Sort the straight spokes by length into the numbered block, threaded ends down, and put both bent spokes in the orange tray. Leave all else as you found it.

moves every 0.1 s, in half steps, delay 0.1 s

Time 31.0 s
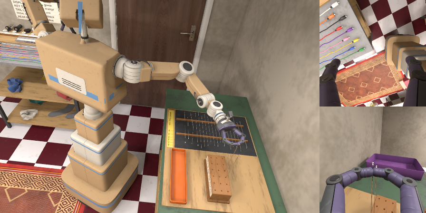C543 R601687393526500404404502474000t500494629i500506630e546668498 L351695633500600500588500453126t500575646i500426647e319611586

R496540498
R498522498
hold
R496500498
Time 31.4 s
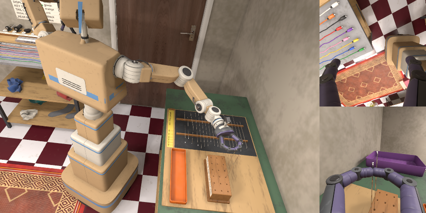C543 R601694393526500404404502474000t500494629i500505630e545672497 L351695633500600500588500453126t500575646i500426647e319611586

hold
Rt500502499i500496497
Rt500501500i500499499
Rt500499500i500501500
Rt500496500i500503500
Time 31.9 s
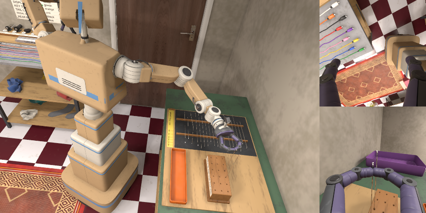C543 R601694393526500404404502474000t500494630i500506630e545672497 L351695633500600500588500453126t500575646i500426647e319611586

Rt500494500i500506500
Rt500494500i500507500
Ri500505500
hold
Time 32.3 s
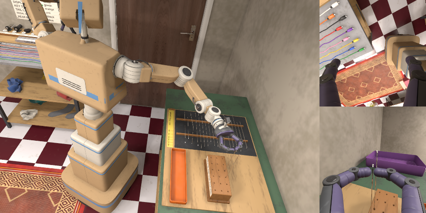C543 R601694393526500404404502474008t500487630i500512630e545672497 L351695633500600500588500453126t500575646i500426647e319611586

R498498500
R493490516
R486484535502500500500
R473500550516500501500
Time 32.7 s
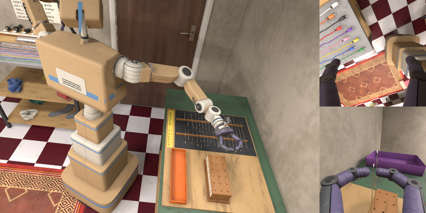C543 R600692397527501404404502473009t500487629i500513630e544670501 L351695633500600500588500453126t500575646i500426647e319611586

R461522553532502504500e486424557
R455538555544502505500
R452546559551502507500
R450550559552504505500
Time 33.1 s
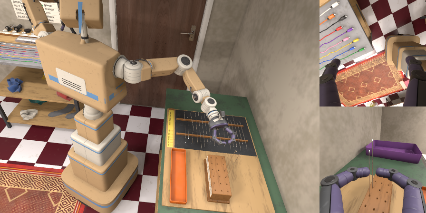C543 R593699407526524407403505475009t500487629i500513630e542652510 L351695633500600500588500453126t500575646i500426647e319611586

R450554557554504504500
R452556557556504502500
R452558557556506502500
R452560557554506502500e490428471
